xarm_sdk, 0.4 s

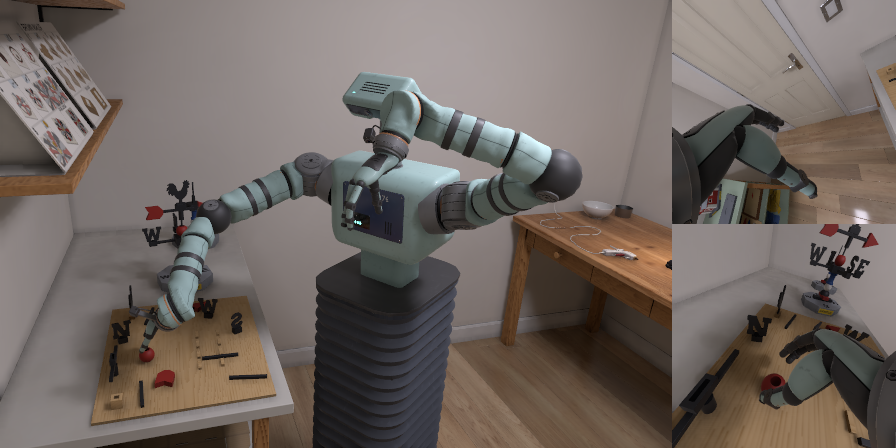R 547 -350 64, 36 -35 -87, -70 -71 0, 53, tips 12 7 105, 18 72 105, 3 72 105. L 421 201 502, 0 0 -100, -100 0 0, 81, tips 13 10 103, 18 -89 104, 3 -90 105. Base. Camera 1154 700 807, -75 -57 -34, -62 78 4
right.set_servo_cartesian([546.8, -350.2, 63.9, -179.8, -29.9, -44.8])
right.set_gripper_position(558)
right.move_thumb(12.4, 6.7, 104.5)
right.move_index(17.9, 72.1, 105.3)
right.move_middle(3.3, 72.4, 105.3)
left.set_servo_cartesian([420.8, 200.5, 501.7, 179.8, -0.1, -89.9])
left.set_gripper_position(850)
left.move_thumb(12.7, 10.3, 103.3)
left.move_index(17.8, -89.0, 104.3)
left.move_middle(3.4, -89.5, 105.2)
base.move(0.0, 0.0, 0.0)

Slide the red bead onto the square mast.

right.set_servo_cartesian([547.1, -348.5, 37.2, -179.8, -29.9, -44.8])
right.set_gripper_position(561)
right.move_thumb(12.0, 6.5, 104.5)
right.move_index(17.1, 72.3, 105.3)
right.move_middle(3.2, 71.8, 105.2)
left.set_servo_cartesian([420.9, 200.4, 501.7, 179.7, 0.0, -89.9])
base.move(0.1, 0.1, 0.0)
